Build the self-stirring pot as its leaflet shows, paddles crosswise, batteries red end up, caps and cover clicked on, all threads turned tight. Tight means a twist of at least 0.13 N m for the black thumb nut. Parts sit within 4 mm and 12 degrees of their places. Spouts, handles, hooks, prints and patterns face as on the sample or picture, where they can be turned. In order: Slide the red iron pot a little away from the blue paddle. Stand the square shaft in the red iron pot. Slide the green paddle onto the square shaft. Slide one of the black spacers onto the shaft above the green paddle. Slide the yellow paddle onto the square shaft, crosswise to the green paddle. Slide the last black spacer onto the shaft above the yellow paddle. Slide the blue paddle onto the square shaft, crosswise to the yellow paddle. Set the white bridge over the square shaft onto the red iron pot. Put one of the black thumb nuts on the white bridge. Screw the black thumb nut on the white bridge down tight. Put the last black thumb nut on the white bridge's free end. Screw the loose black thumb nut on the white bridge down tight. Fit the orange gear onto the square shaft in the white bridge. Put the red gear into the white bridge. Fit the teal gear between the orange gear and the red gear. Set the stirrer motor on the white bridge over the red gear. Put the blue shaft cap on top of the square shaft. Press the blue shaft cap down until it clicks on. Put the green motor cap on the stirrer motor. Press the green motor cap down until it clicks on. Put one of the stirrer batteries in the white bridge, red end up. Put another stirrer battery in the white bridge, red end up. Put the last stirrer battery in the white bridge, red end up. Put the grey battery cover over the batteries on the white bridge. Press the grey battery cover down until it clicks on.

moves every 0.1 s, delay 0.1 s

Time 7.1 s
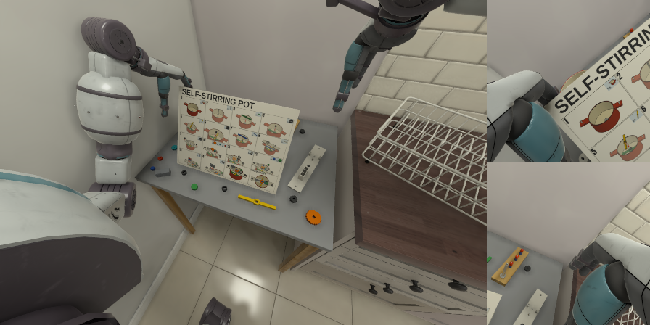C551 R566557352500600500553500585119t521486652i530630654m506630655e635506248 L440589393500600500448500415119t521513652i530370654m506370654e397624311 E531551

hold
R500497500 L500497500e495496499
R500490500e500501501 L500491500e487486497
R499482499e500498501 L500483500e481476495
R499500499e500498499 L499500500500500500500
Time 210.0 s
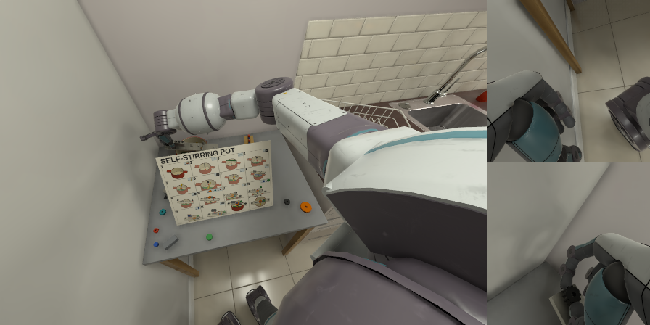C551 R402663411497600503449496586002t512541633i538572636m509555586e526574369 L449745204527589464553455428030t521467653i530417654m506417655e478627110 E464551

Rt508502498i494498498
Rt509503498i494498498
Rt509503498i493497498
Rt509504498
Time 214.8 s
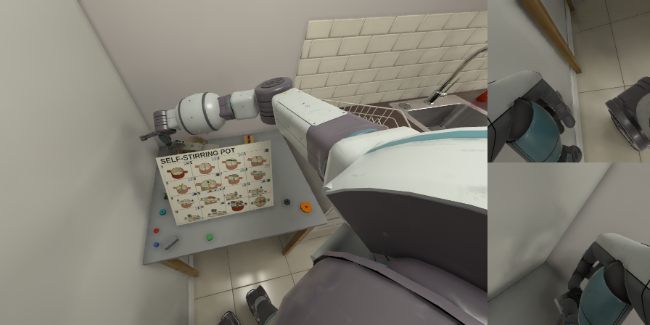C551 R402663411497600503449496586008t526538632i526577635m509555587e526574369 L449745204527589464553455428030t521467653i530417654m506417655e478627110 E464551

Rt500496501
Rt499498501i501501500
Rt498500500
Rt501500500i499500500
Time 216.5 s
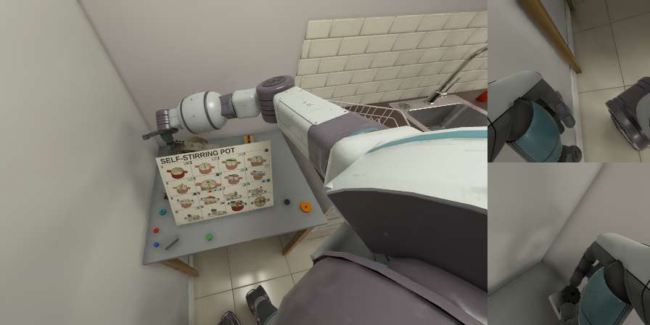C551 R403663413497600503449496586016t525533633i526583635m509554593e527573369 L449745204527589463553455428030t521467653i530417654m506417655e478627110 E464551

Ri501496500
Rt500501500i500496500
Rt500497500i500496500
Rt500499500i500499500
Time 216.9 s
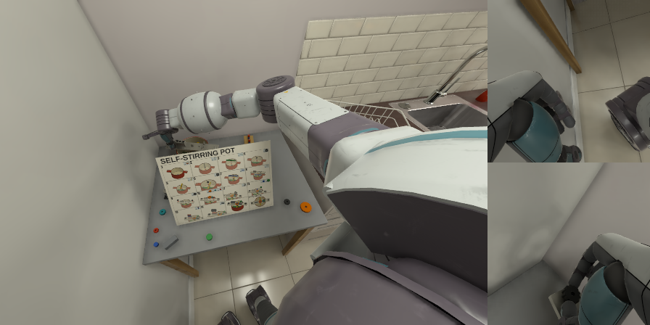C551 R403663413497600503449496586011t524535633i526579635m509554593e527573369 L449745204527589464553455428030t521467653i530417654m506417655e478627110 E464551

Rt500502499i500498499m500500497
Rm500499496
Rm500499496
Rt500502500m500500496
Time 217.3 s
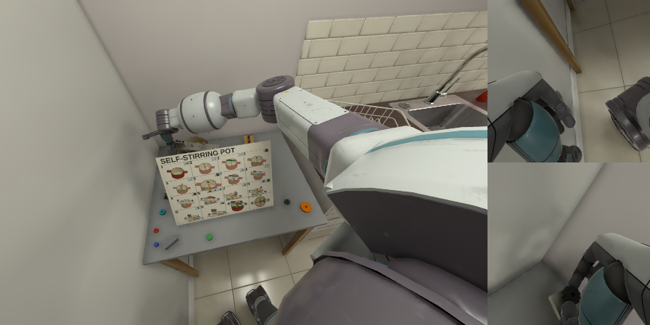C551 R403663413497600503449496586010t524535633i526578635m509554590e527573369 L449745204527589464553455428030t521467653i530417654m506417655e478627110 E464551

hold
Rm500501497
Ri500497499
hold
hold
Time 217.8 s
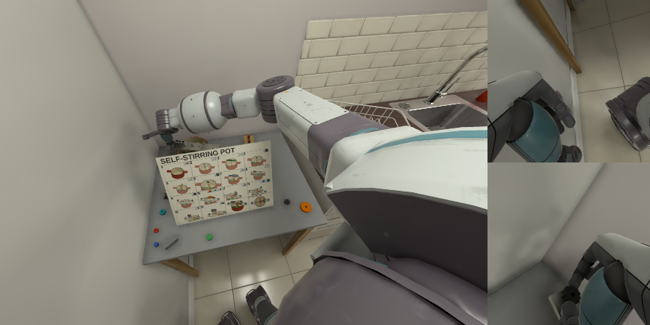C551 R403663413497600503449496586010t524535633i526578635m509554585e527573369 L449745204527589464553455428030t521467653i530417654m506417655e478627110 E464551

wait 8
Rt500503499m500500501
Rt500499500i500503500m500500503
Rt500497500i501505500m500500504
Rt495498500i505503500m500500504
Rt489500500i510499500
Rt486503500i513495500m500501502
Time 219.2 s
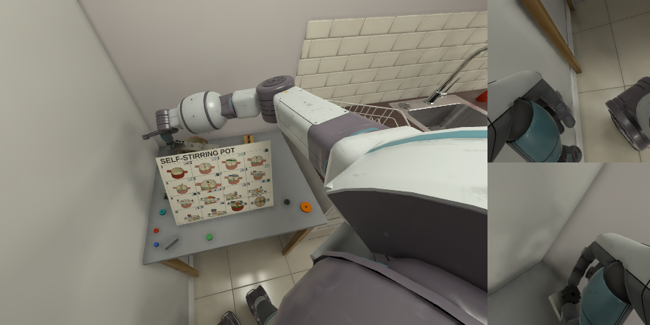C551 R403663413497600503449496586014t521533633i530582635m509554590e527573369 L449745204527589464553455428030t521467653i530417654m506417655e478627110 E464551

Rt488505500i510494500m500501502
Rt495506500i504494500
Rt500507499i499494499m500500502
Rt503509499i496493498
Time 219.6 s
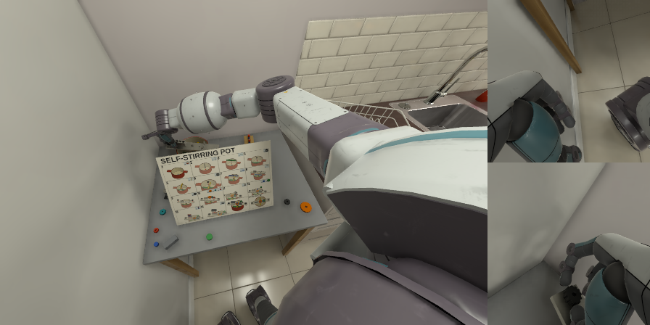C551 R403662413497600503449496586007t510538634i541574635m509555592e527573369 L449745205527589464553455428030t521467653i530417654m506417655e478627111 E464551

Rt504506499i496495498
Rm500500501
Rt504503499i496498499
Rt505502499i495498499
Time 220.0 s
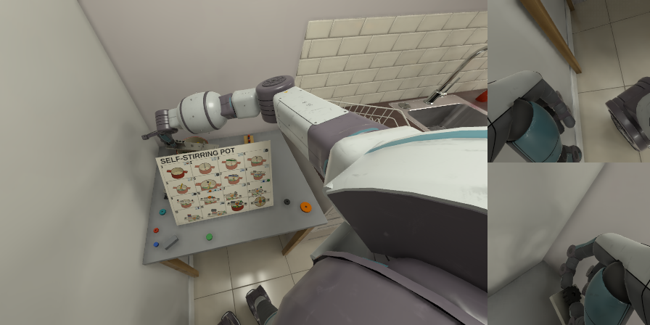C551 R403663413497600503449496586002t512541634i539572635m509555593e527573369 L449745204527589464553455428030t521467653i530417654m506417655e478627110 E464551

Rt507502498i494499498
Rt508502498i494499498
Rt510502498i495498498
Rt510503498i495497498
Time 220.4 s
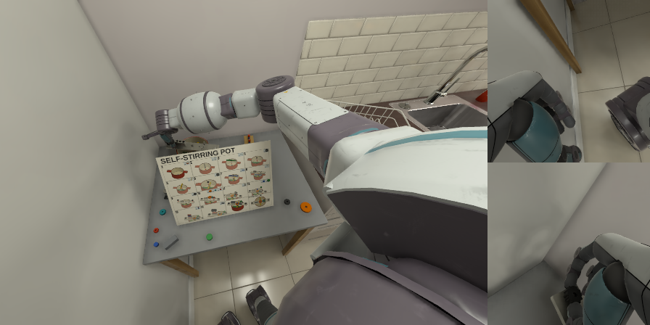C551 R403663412497600503449496586006t517538633i532575635m509555594e527573369 L449745204527589464553455428030t521467653i530417654m506417655e478627110 E464551

Ri496497498
R502500501t503497500i497502500
Rt501496501i499505500
Rt500495501i499506500m500500501
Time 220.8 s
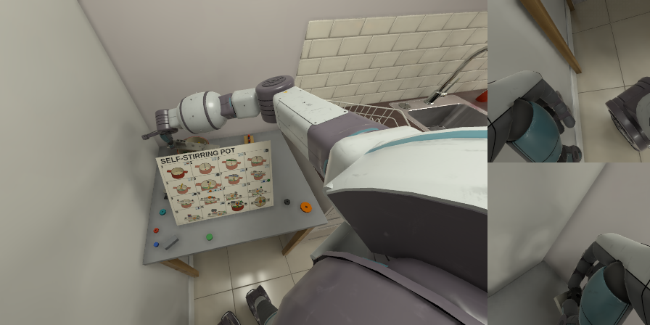C551 R403663413497600503449496586009t524537632i527578635m509555594e527573369 L449745204527589464553455428030t521467653i530417654m506417655e478627110 E464551

Rt497497500i502503500
Rt492499500i508500500
Rt487502500i513496500
Rt486504500i512494500
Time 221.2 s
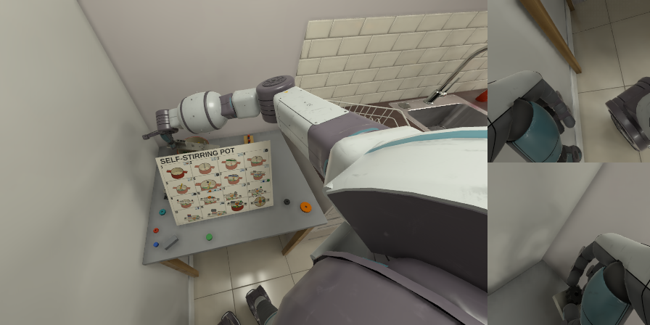C551 R403663413497600503449496586014t518534633i532582635m509555594e527573369 L449745204527589464553455428030t521467653i530417654m506417655e478627110 E464551

Rt492505500i506494500
Rt499506500i501494499
Rt504507499i497493498
Rt505507499i496493498
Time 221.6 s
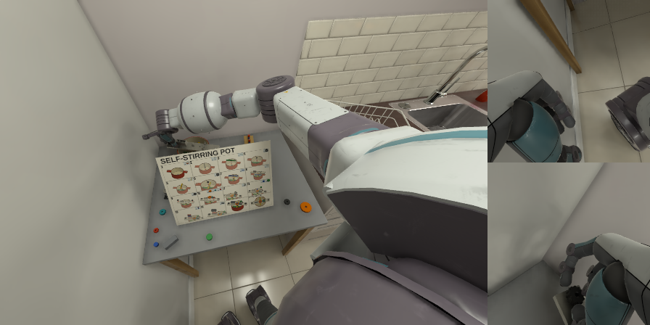C551 R403663413497600503449496586004t509540633i541573634m509555594e527573369 L449745204527589464553455428030t521467653i530417654m506417655e478627110 E464551

Rt505504499i496496499
Rt505503500i497499500
Rt506502499i497500499
Rt507501499i496500499
